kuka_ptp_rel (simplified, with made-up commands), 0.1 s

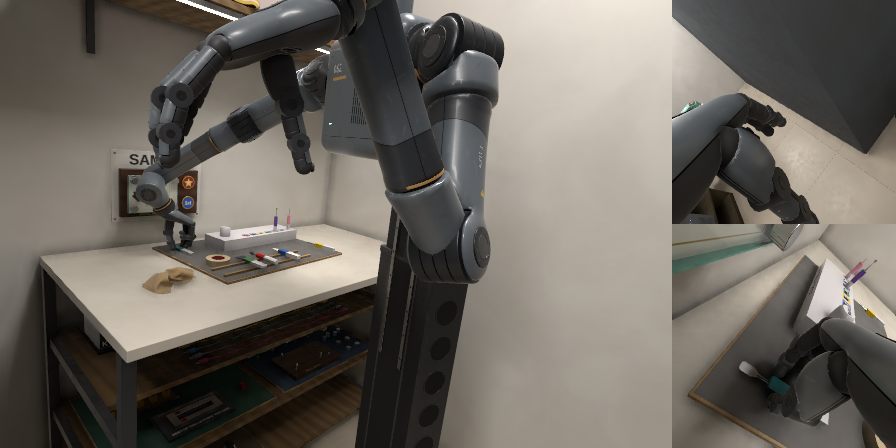R joints 34 61 -67 34 -106 80 -42, 379 -618 25, 0 -2 -100, -90 -43 1, 17, tips 17 29 123, 25 64 124, 6 63 125, -13 40 67. L joints 6 19 22 144 29 -115 5, 421 358 384, 1 0 -100, -100 0 -1, 96, tips 17 13 122, 29 -106 123, 6 -107 125, -18 -107 121. Torso joints 806. Base. Camera 502 704 402, -46 -87 -20, -89 44 11

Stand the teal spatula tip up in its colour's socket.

R: PTP_REL {A1 0.01, A2 -0.03, A3 0.00, A4 -0.06, A5 -0.01, A6 0.00, A7 -0.03}
R: GRIP(9.3)
R: SET_thumb({thumb_x -0.1, thumb_y 1.0, thumb_z 0.0})
R: SET_index({index_x -0.1, index_y -1.1, index_z 0.0})
R: SET_middle({middle_x 0.0, middle_y -1.5, middle_z 0.0})
